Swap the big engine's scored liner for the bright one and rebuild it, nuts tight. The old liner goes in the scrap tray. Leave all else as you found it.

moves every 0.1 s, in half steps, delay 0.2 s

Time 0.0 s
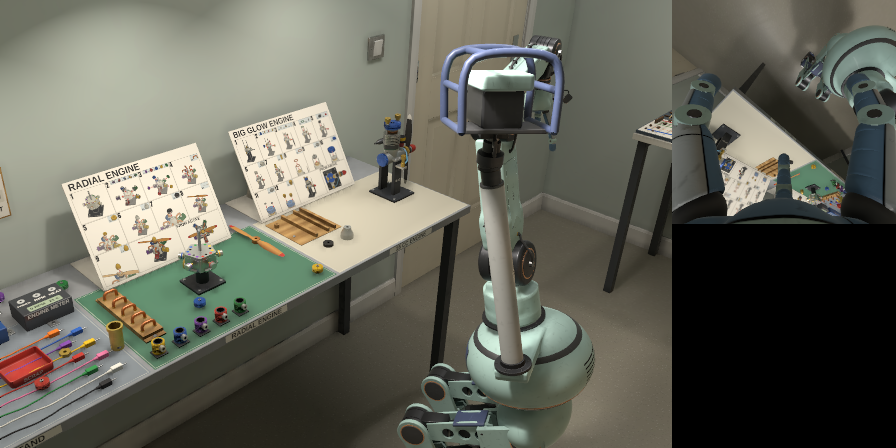C529 R641689726499600499455499411142t500418647i571541647m429541647e596650655

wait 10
R500496500
R501488498e504488498
R505478497e507472495
R509464495502500501500e512458492
R512454495e514454493
R514444493500500503500e515454497
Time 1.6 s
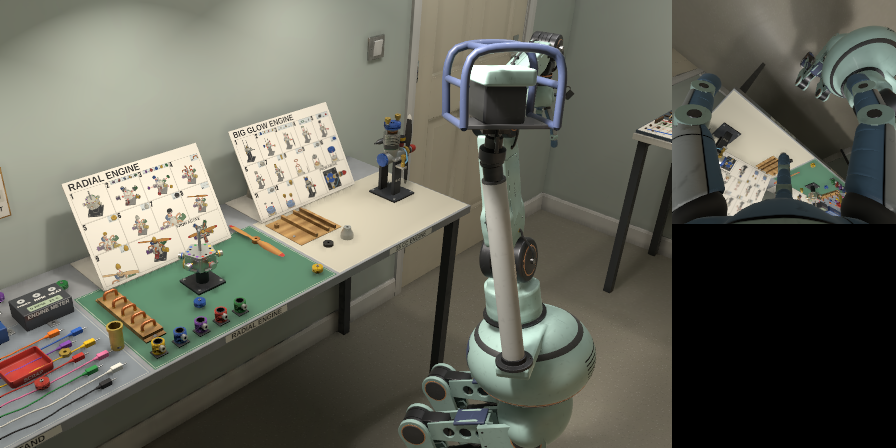C529 R642684725499600500455499411142t500418647i571541647m429541647e597645654

R512442495500500503500e515454497
R509452495502500501500e512456495
R507460495502500501500e508456494
R505460497e509456495
R506458500500500503500e508456496
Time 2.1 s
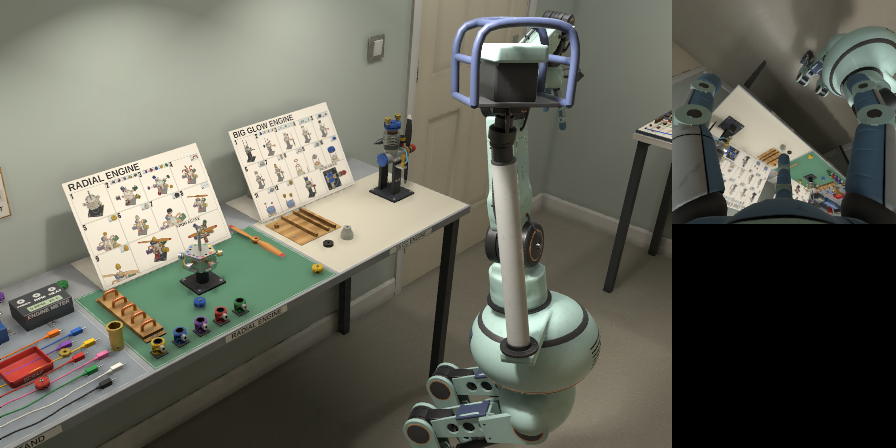C529 R645670723497600501455499411142t500418647i571541647m429541647e601632653

R506458500e508456496
R504458498502500501500e505458497
R503462497e504460495
R501460498502500501500e504460498
R500462500e504460498
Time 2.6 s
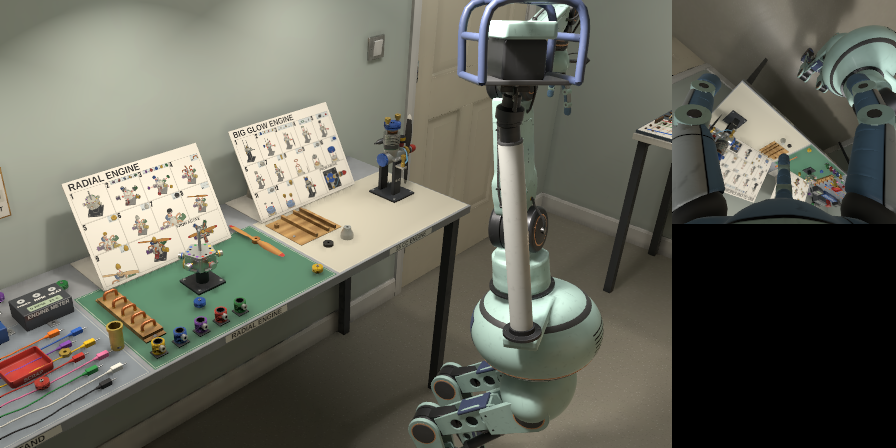C529 R646658723496600501455499411142t500418647i571541647m429541647e603621652

R502462501e504460498
R501460498500500503500e503458500
R500458500e503458500
R500458500502500501500e501458498
R499458502502500501500e501458498
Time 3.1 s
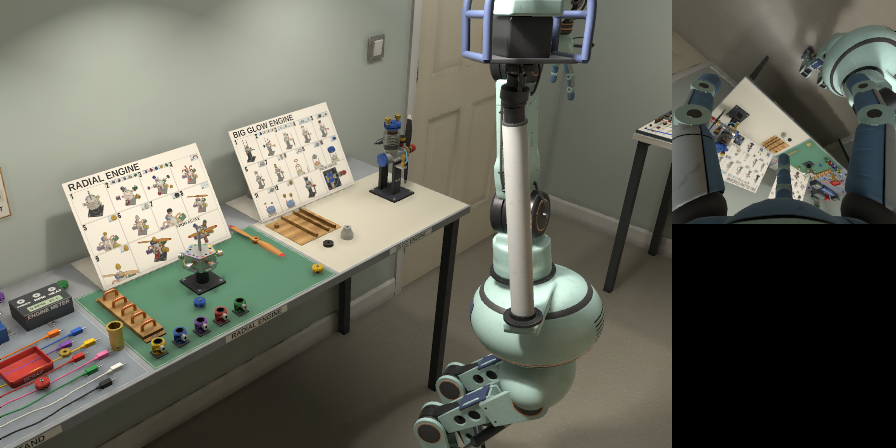C529 R647647723494600502455499411142t500418647i571541647m429541647e604610652

R497460500500500503500e501458498
R499464502502500504500e501456498
R500474500e500458494
R500484500e498474496
hold
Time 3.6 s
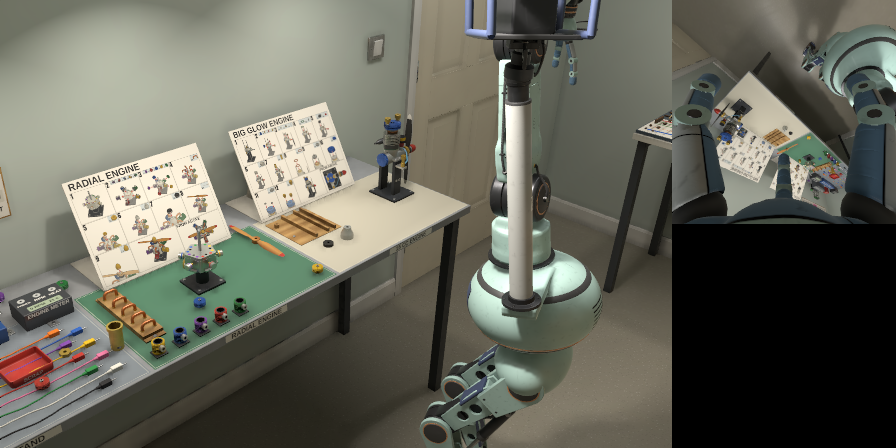C529 R646638723491600503455499411142t500418647i571541647m429541647e604598651

hold
hold
hold
hold
B503498500
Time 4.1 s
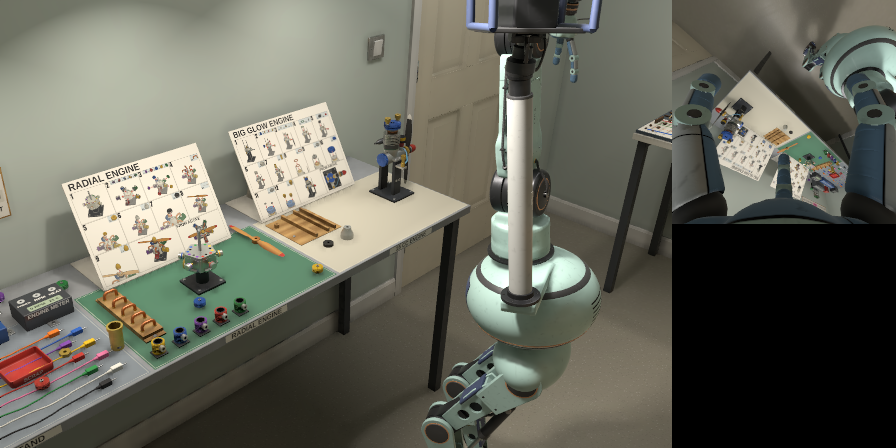C529 R646637723492600503455499411142t500418647i571541647m429541647e604597651

B512492500
B520487500
B521486500
B513491500
hold
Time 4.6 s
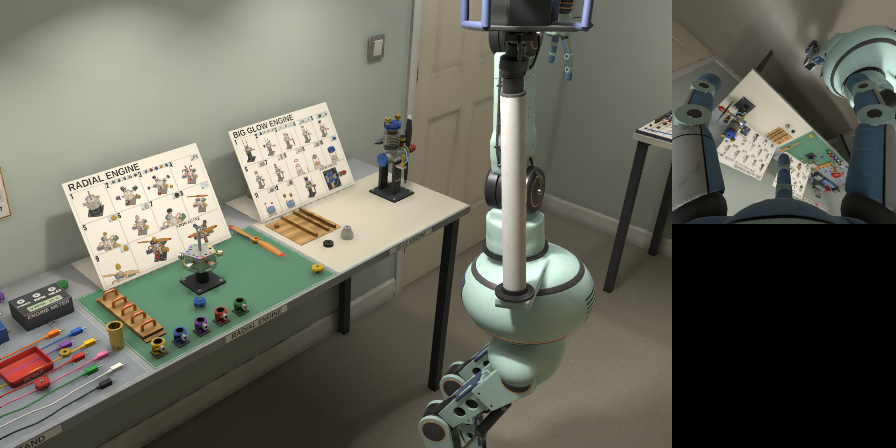C529 R642637731492600503455499411142t500418647i571541647m429541647e600597658

hold
hold
hold
hold
hold
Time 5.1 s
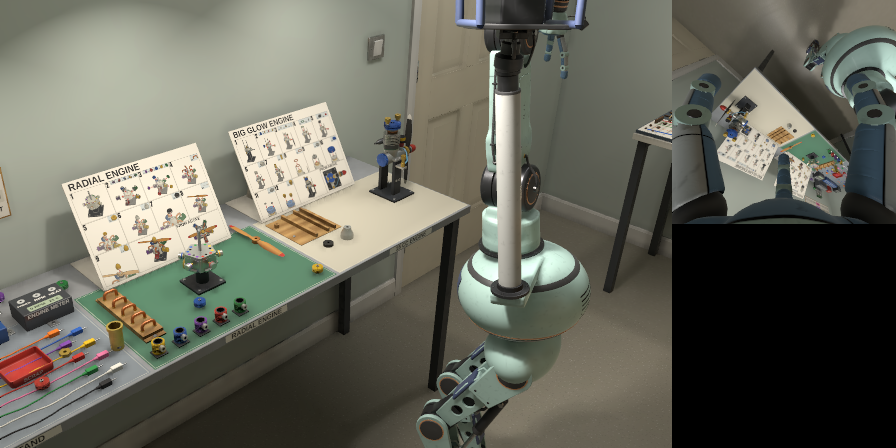C529 R642637731492600503455499411142t500418647i571541647m429541647e600597659

hold
R500500500t500509500i492495500m508495500
Rt500512500i490494500m510494500
Rt500511500i491495500m509495500
Rt500508499i491495499m509495499
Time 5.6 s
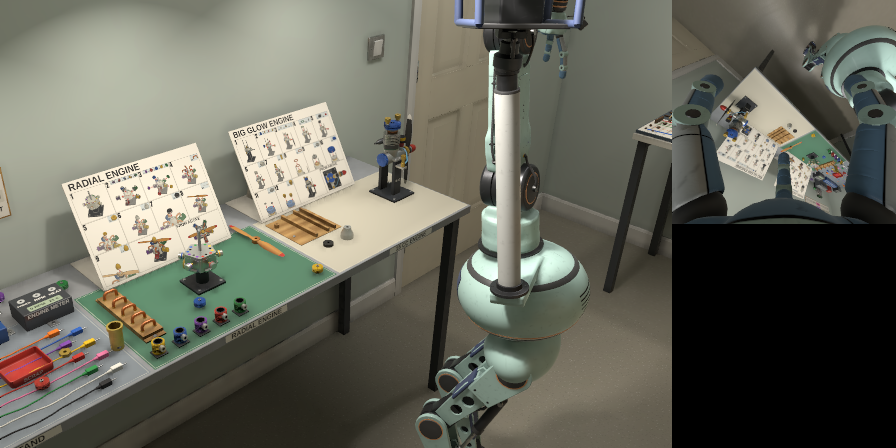C529 R642637731492600503455499411131t500426647i564537647m436537647e600597659

Rt500506500i491495500m509495500
Rt500505500i491495500m509495500
Rt500506500i490494500m510494500
Rt500507500i490494500m510494500
Rt500508500i490494500m510494500
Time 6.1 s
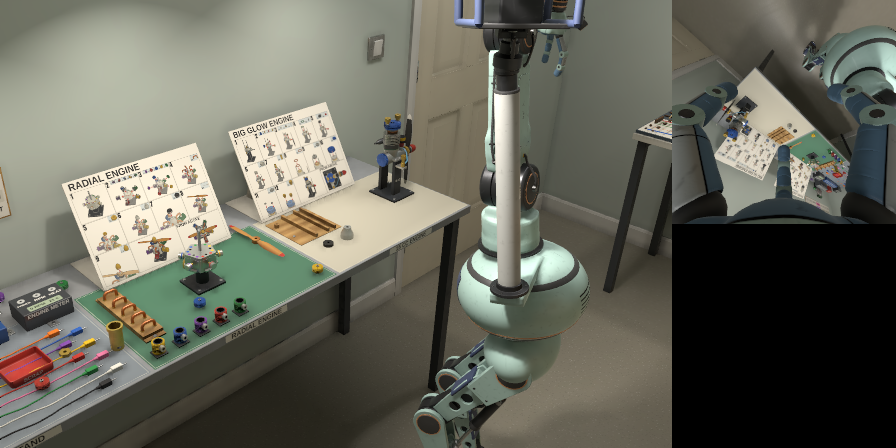C529 R642637731492600503455499411103t500437647i550529647m450529647e600597659

Rt500508500i490494498m510494498
Rt500508500i490494494m510494494
Rt500508500i490494490m510494490
Rt500508500i489494488m511494488
Rt500512494i490494492m510494492
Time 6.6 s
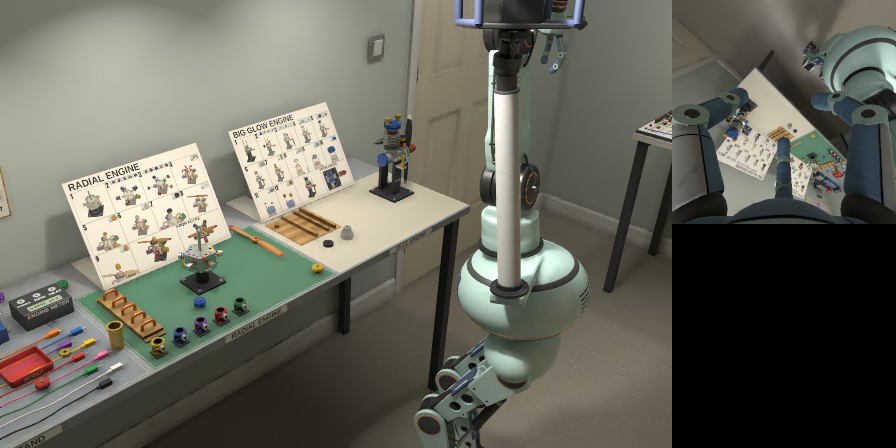C529 R642637731492600503455499411069t500450647i534519641m466519641e600597659

Rt500512491i490495496m510495496
Rt500512488i492496498m508496498
Rt500511491
Rt500509495
Rt500507498i499499500m501499500
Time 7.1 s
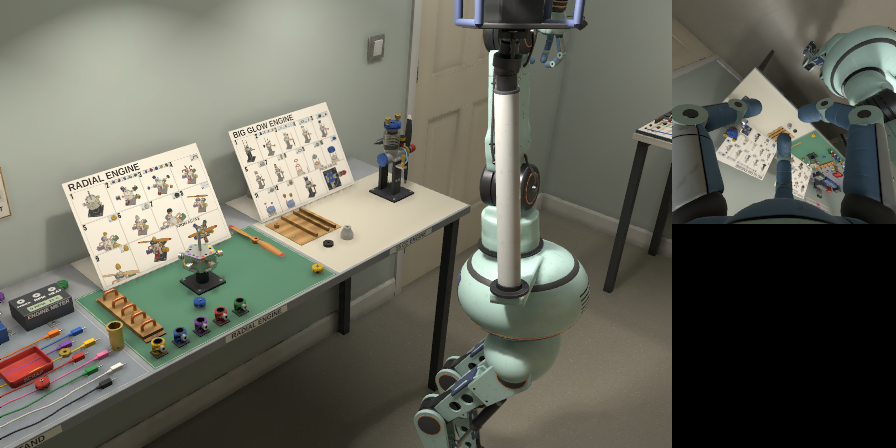C529 R642637731492600503455499411036t500468635i520512633m480512633e600597659

Rt500505499
Rt500504499
Rt500501499i495497498m505497498
R493504505500490497500t500502500i499500500m501500500
R479510516500476494500i501500500m499500500
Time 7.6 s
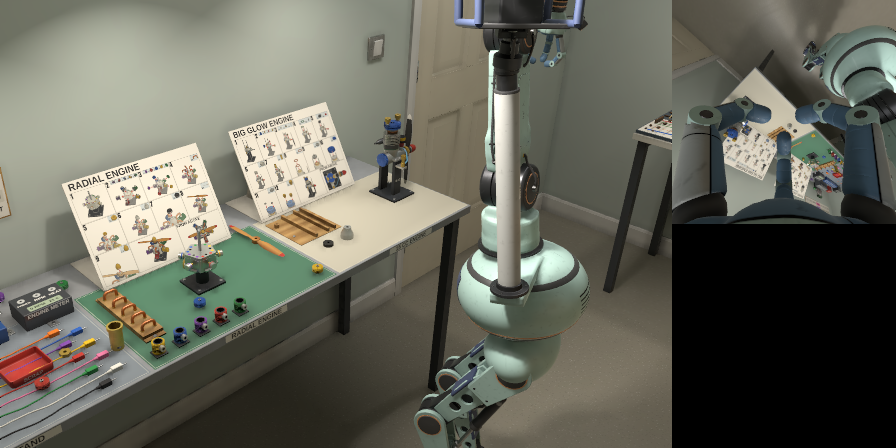C529 R642637731492600503455499411028t500476632i518511632m482511632e600597659

R457518529501460493500i502501501m498501501
R437526544502446494500
R428532552502438494500
R420536558500434494500
R417536558500434494500
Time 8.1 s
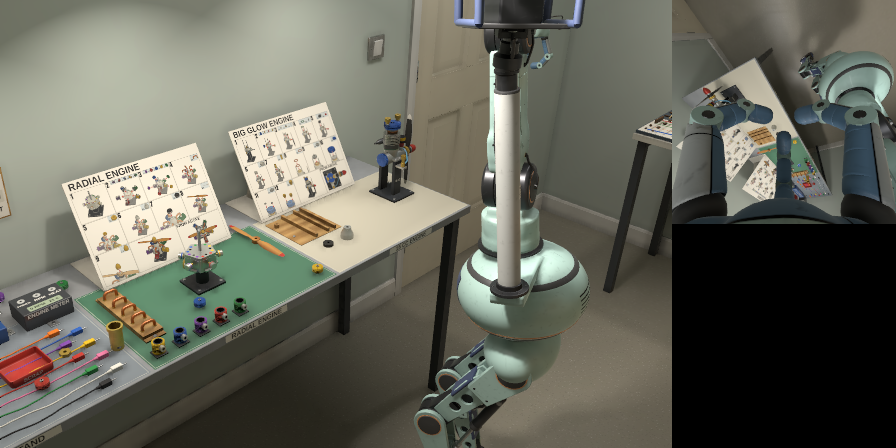C529 R629643740497600501494501400028t500478632i519511632m481511632e599597660

R416536560500434494500
R417534558500438497500
R419536560500440500500
R419536560502440501500
R417536561502442501500
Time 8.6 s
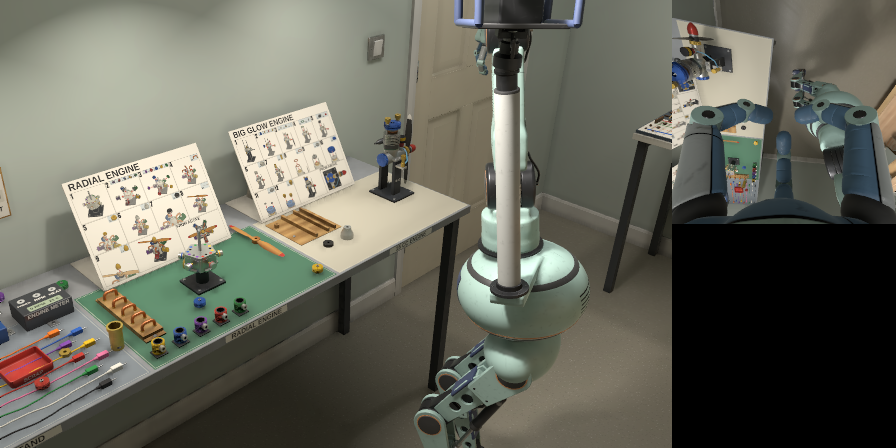C529 R607652756501600499551498414028t500478632i519511633m481511633e599599670

R417536558500444503500
R417538561500446503500
R417538561502446501500
R417536561502448501500
R417536561500448503500
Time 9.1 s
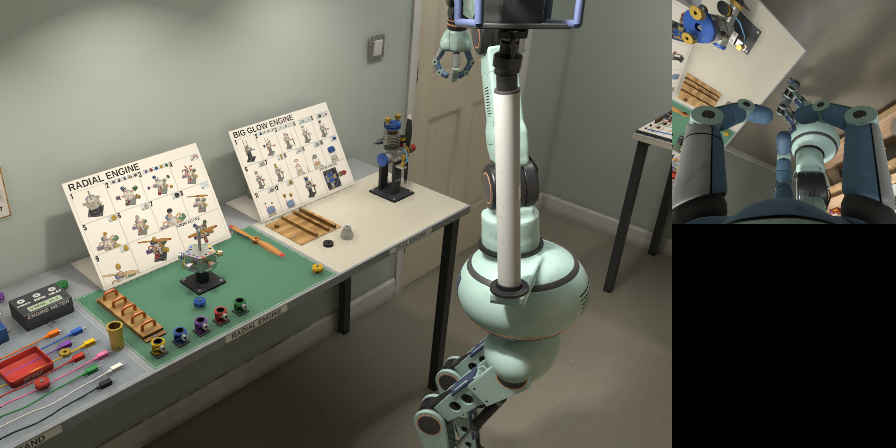C529 R584662772501600499587499451028t500478632i519511633m481511633e595604685

R419536560500450503500
R421536557502452501500
R425534555502456501500
R435530550502462501500
R447526539502468501500
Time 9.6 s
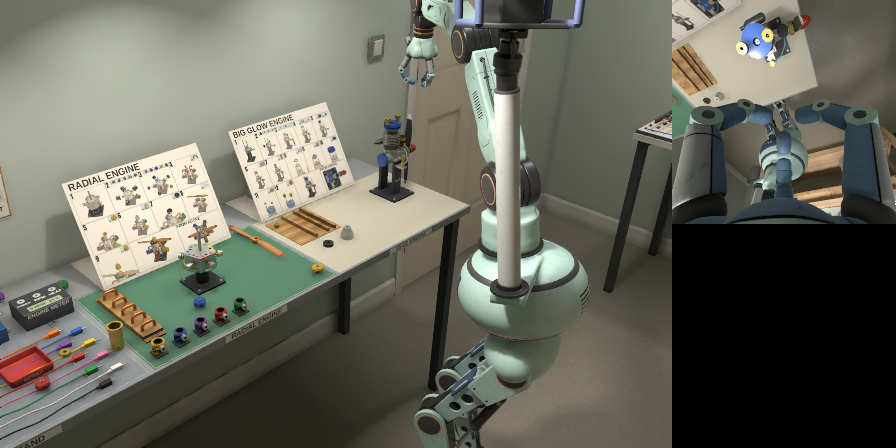C529 R562672787501600500600499495028t500478632i519511633m481511633e587616704

R459520531502476501500
R472512521502484501500
R483508511499490502500
hold
hold
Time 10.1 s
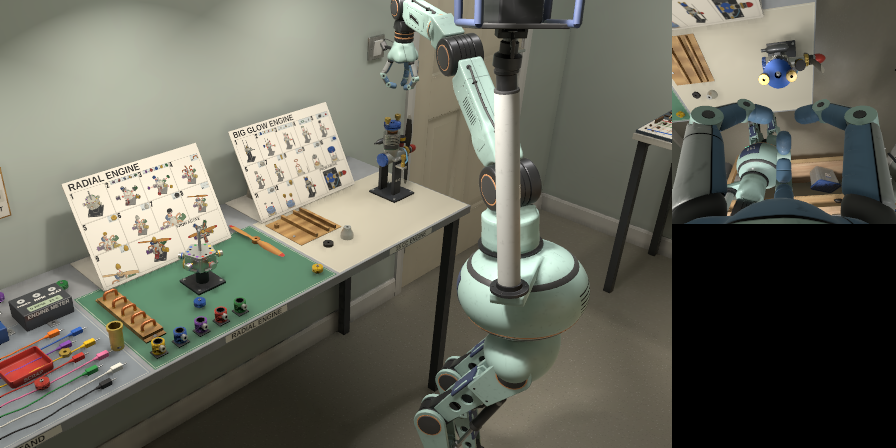C529 R552676794501600500599499516028t500478632i519511633m481511633e581626714

hold
hold
hold
R493514499502524501500
R485528496502554501500
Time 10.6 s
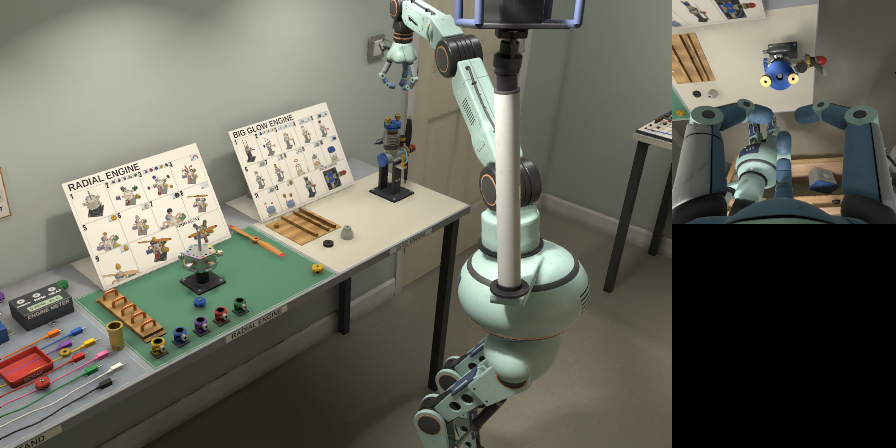C529 R552677794500600499599500516028t500478632i519511633m481511633e582627714

R480536493502578501500
R478540492502594501500
R476542491500602500500
R478538492499598502500
R482532493500574503500
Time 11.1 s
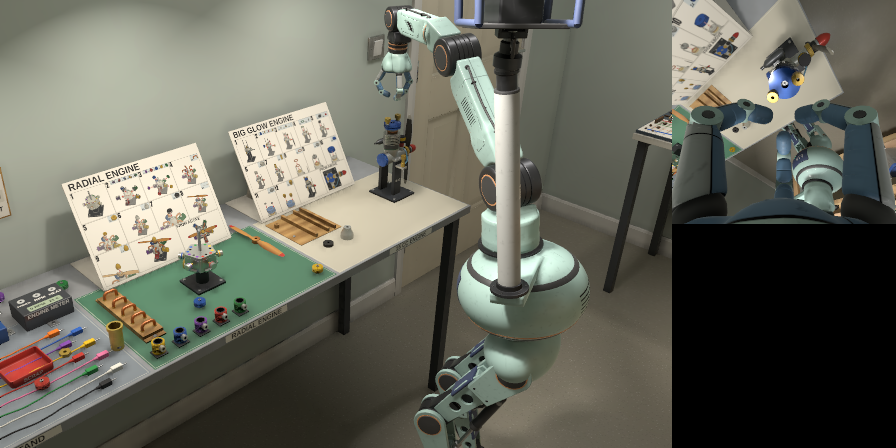C529 R547686792500600500584500446028t500478632i519511633m481511633e579625711

R487524494502544501500
R493512496500520500500
hold
hold
R500500500500500500500
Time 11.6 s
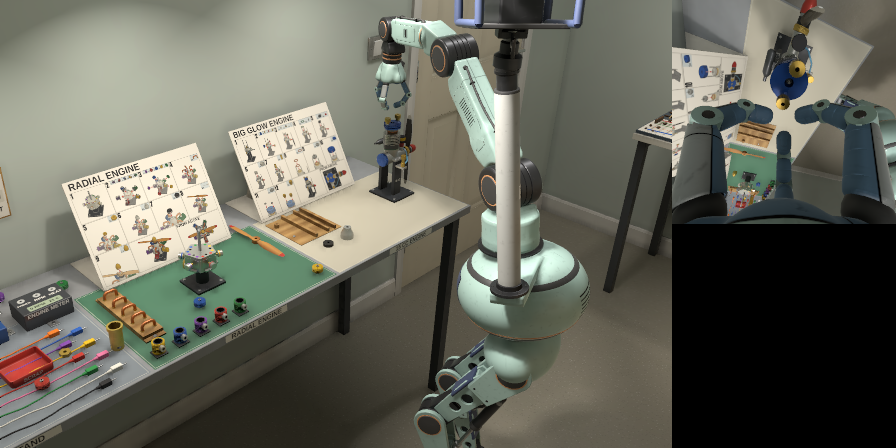C529 R544692791500600500557500418028t500478632i519511633m481511633e578625711

hold
R500500500
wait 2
R500514500503500497500
R499530502505500494500
R497540500508500494500
R497542500507500495500
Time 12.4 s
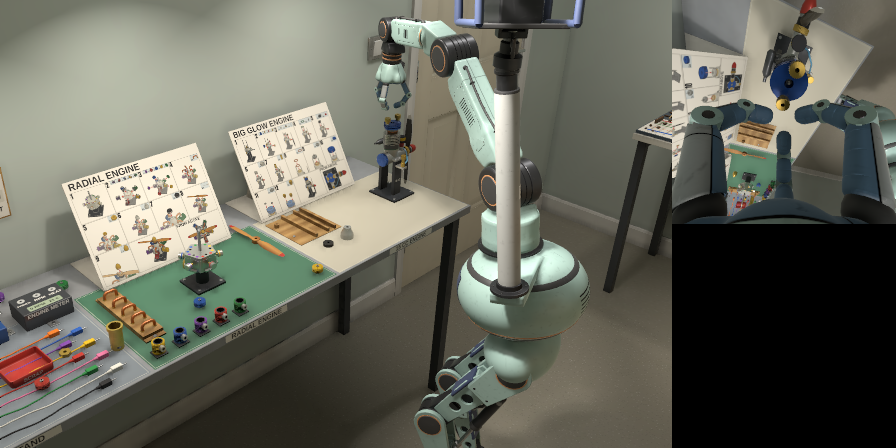C529 R544694791501600501557500418028t500478632i519511633m481511633e577625710

R500534500504500495500
R500526500
R500512500
hold
hold
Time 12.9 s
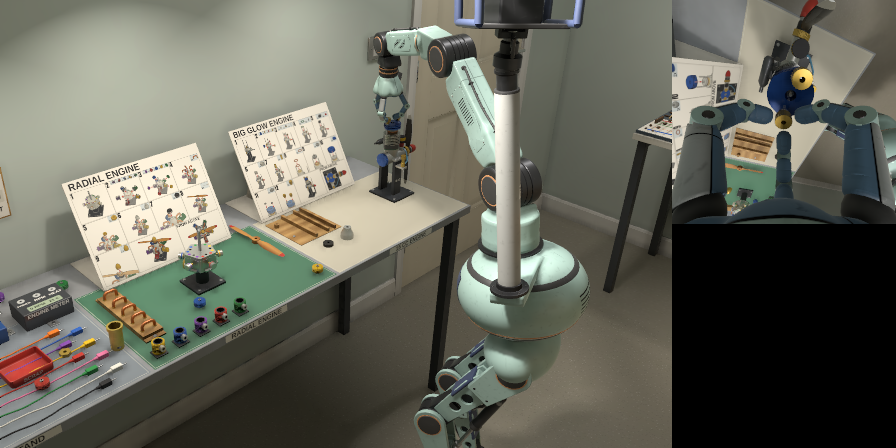C529 R544703791505600505557501418028t500478632i519511633m481511633e576625710

Rt500505500i496498500m504498500
hold
Rt500505500i496498500m504498500
Rt500504500i496497500m504497500
Rt500499500i496497500m504497500
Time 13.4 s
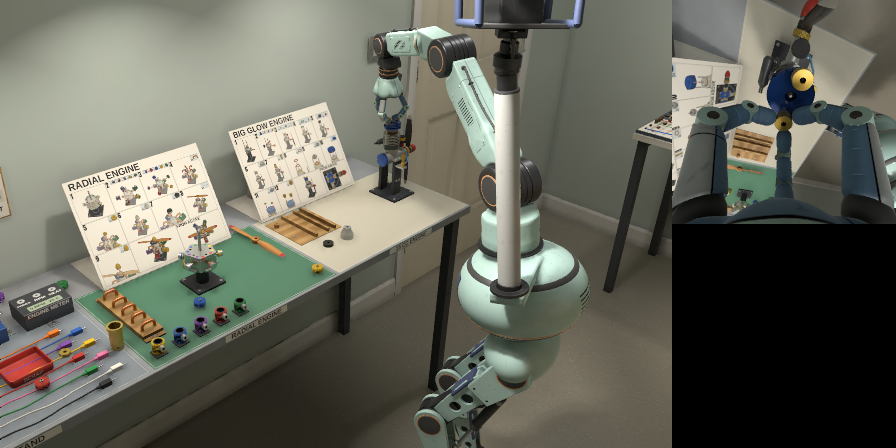C529 R544703791505600505557501418019t500483632i515509633m485509633e576625710

Ri498499500m500500499
Rt500509494i488493490m512493490
Rt500519487i477487478m523487478
Rt500520486i476486475m525486476
Rt500516488i478488480m523487479
R500500500500492500500
R500500500498478499500t500516488
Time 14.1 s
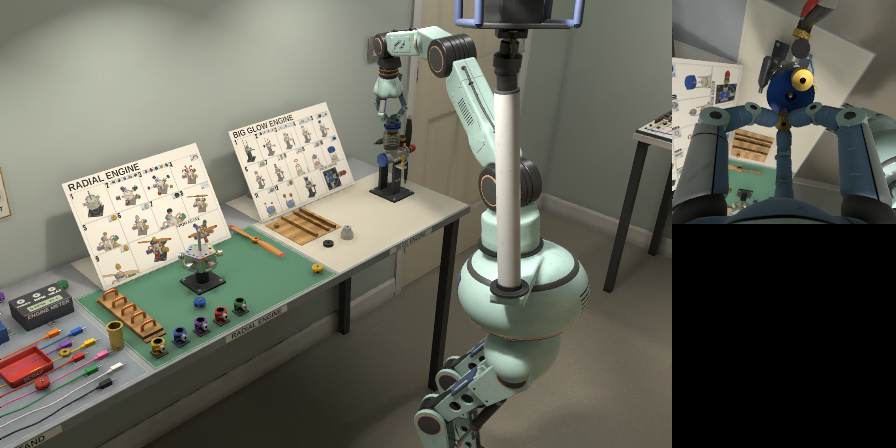C529 R544703791505600505557501418014t500485631i513507632m487508632e576625710

R500500500497458497500i478487479m524486478
R500500500498440496500t500518486i477486477m526486475
R498500499498422496500t500520484i476484473m529486471
R498500499497406495500t500522481i475481470m532486467
R498502499495398493500i475481469m532487466
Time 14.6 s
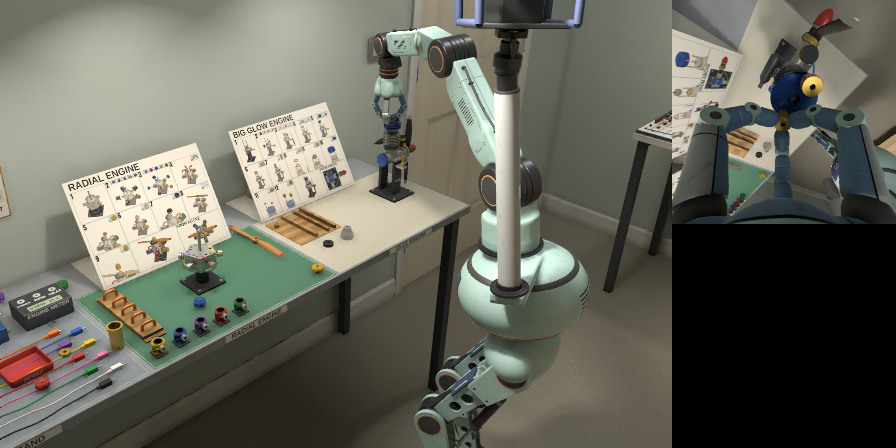C529 R544702792505600505583499444014t500485632i510509632m484505632e576625710

R500502497495396493500
R501500498495394493500m532486466
R501500498495394493500
R501500498496396492500
R501502498496396492500
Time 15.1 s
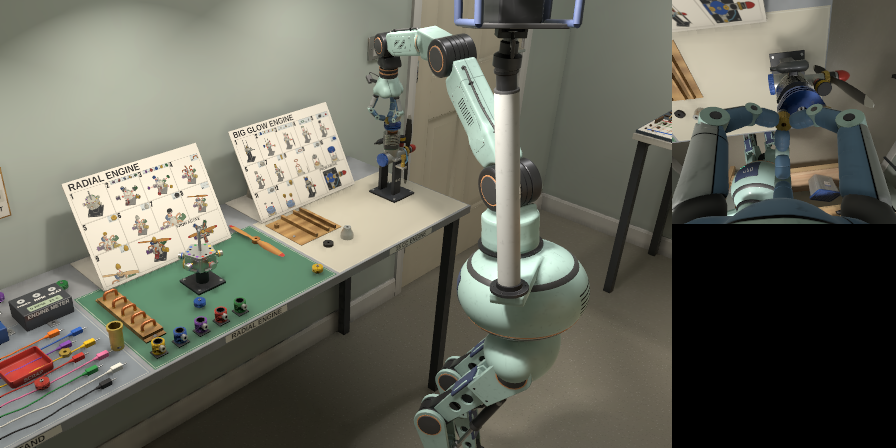C529 R544702792504600505594494535014t500485631i511509632m485506633e576625710

R503502500495394493500
R503502500494394492500i474480468m532487464
R503502500495394491500
R503502500496394492500
R503502500495396493500
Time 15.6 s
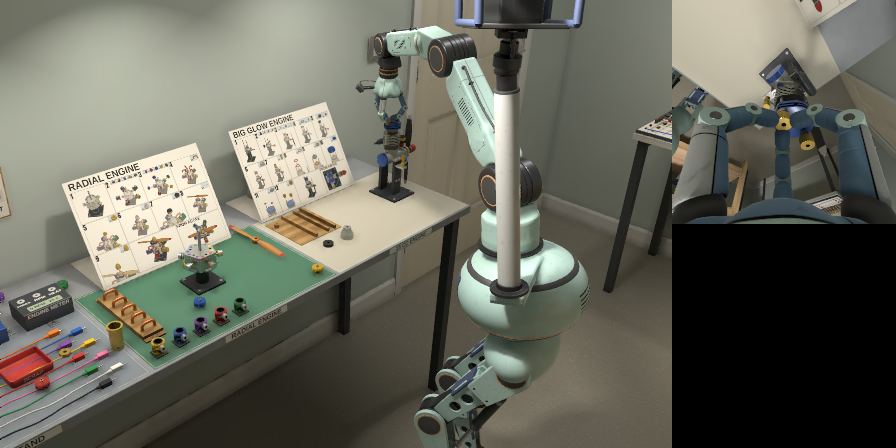C529 R544702791504600505522494597014t500485631i511509632m485506633e576625709

R502502501494396492500
R502502501495398491500i473481469
R502502501496396492500
R500502500496396492500
R501502498496398492500
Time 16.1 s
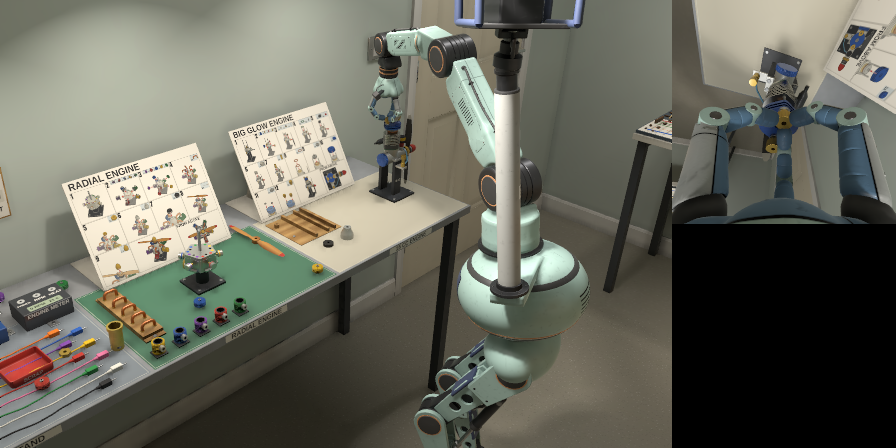C529 R544702792504600505431499573014t500485632i514507632m488508633e576625710

R501502498495396493500
R501502498495394493500
R503502500496394492500t500522480i472482471
R503502500496396492500
R503502500496396492500
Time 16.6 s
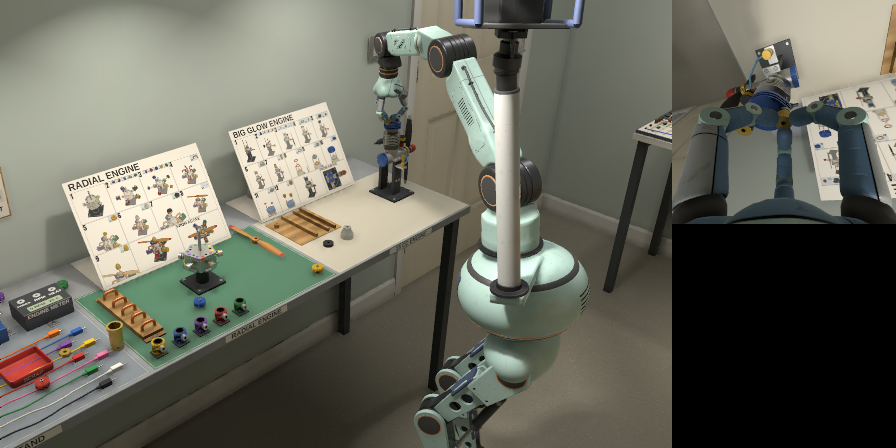C529 R544702792504600505401505484014t500485632i514507632m488508633e576625710

R503502500496396492500
R503502500496396492500
R503502500495396493500
R503502503495396493500i471483470m529486466
R503502503497396495500
